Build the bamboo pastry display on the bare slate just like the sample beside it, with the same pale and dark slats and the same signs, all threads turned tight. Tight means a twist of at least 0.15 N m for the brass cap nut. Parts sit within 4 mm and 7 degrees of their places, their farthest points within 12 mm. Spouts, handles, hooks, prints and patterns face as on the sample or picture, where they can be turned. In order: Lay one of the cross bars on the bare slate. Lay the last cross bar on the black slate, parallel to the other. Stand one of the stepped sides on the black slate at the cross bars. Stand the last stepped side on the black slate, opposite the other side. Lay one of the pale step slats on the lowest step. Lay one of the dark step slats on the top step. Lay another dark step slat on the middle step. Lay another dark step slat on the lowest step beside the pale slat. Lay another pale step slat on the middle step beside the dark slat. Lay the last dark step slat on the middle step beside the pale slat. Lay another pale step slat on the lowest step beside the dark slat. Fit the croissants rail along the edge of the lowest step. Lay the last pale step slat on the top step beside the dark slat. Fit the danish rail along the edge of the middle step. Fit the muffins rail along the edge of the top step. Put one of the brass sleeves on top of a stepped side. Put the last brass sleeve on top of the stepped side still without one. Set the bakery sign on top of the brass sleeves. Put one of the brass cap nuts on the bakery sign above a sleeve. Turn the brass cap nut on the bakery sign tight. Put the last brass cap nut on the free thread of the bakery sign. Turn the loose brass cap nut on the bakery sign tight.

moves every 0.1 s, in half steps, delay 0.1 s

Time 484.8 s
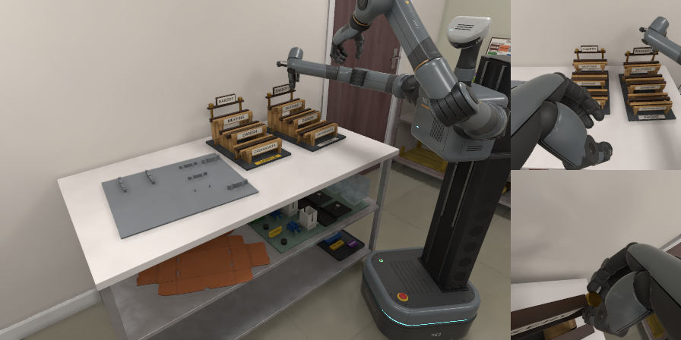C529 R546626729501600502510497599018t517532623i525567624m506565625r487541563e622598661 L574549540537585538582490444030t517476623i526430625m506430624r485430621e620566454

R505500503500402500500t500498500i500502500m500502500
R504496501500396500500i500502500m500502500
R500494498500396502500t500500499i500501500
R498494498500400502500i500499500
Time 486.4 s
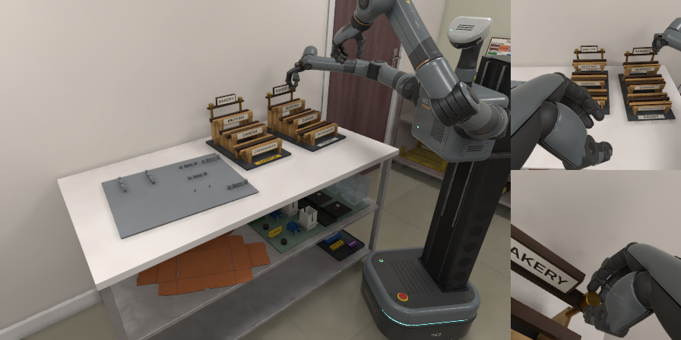C529 R547626729499600502449498586014t516533622i525566624m506562623r487540563e645593672 L575549540537585538582490443030t517476623i526430625m506430624r485430621e619566454

R496504501500602500500t504523491r500500497
R496502499500584498500t502514496i499493498m500494498r500500499
R496502497500546498500t500502499i500500499m500499500r500500501
R498502500500494498500t500500499i500501500m500501500r500500502
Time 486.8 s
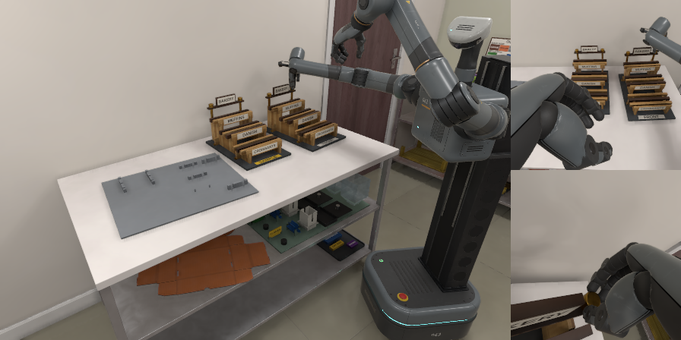C529 R546625729501600503511497599015t516532622i525566624m506562623r487540560e624599663 L574549540537585538582490444030t517476623i526430625m506430624r485430621e620566454

R504504503500444500500t500499500i500502500m500502500e578492549
R505502503498410500500t501499500i500502501m500502500
R504500499498396500500i500502500
R500496498500396500500
